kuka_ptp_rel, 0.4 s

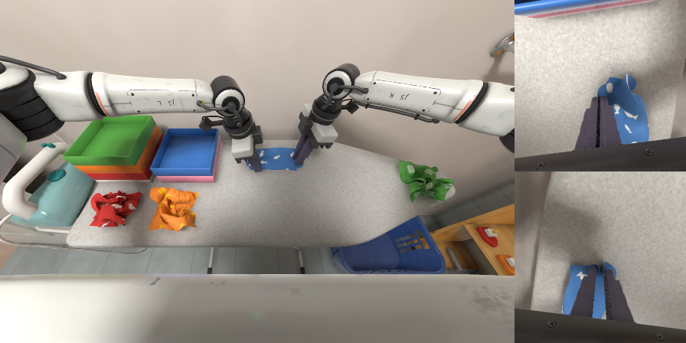R joints 87 35 -97 87 -84 75 -50, 506 -135 895, -2 17 -98, -98 -18 -1, 15. L joints 91 21 -102 92 -87 64 -20, 471 -1 896, 4 -24 -97, 100 1 4, 2. Torso joints 383. Base. Head 0 55. Camera 141 0 1341, 58 0 -82, 0 -100 0

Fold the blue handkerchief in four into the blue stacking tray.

R: PTP_REL {A1 -0.15, A2 -0.10, A3 0.01, A4 -0.29, A5 0.02, A6 -0.10, A7 -0.17}
R: GRIP(6.6)
L: PTP_REL {A1 -0.01, A2 -0.05, A3 0.00, A4 -0.08, A5 0.02, A6 0.01, A7 -0.04}
L: GRIP(0.0)
